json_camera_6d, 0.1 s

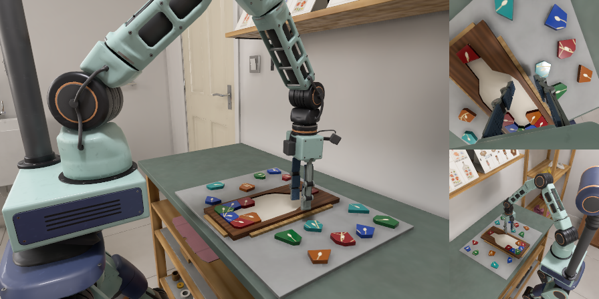R 211 133 778, 2 96 27, 22 26 -94, 52. Base. Camera 419, -3 -96 -27
{"arm": {"position": [0.211, 0.133, 0.778], "rotation": [0.976, -0.074, 0.203, 0.216, 0.257, -0.942], "gripper": 0.052}, "base": [0.000, 0.000, 0.000]}

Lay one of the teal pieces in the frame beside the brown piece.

{"arm": {"position": [0.266, 0.130, 0.788], "rotation": [0.993, -0.058, 0.101, 0.112, 0.262, -0.959], "gripper": 0.052}, "base": [0.000, 0.000, 0.000]}
